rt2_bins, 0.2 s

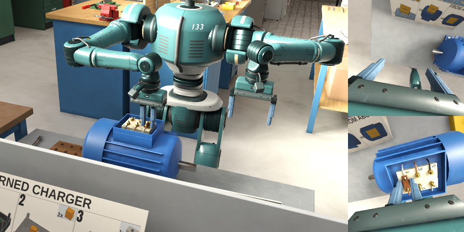R 408 -12 250, 0 -1 -100, -1 -100 1, 21. L 378 316 325, 0 -1 -100, 0 -100 1, 110. Base. Camera 1507 409 850, -86 -26 -44, -31 95 5

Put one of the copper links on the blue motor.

0 128 120 139 128 128 115 206 128 128 128 128 128 128 0 128 128 128
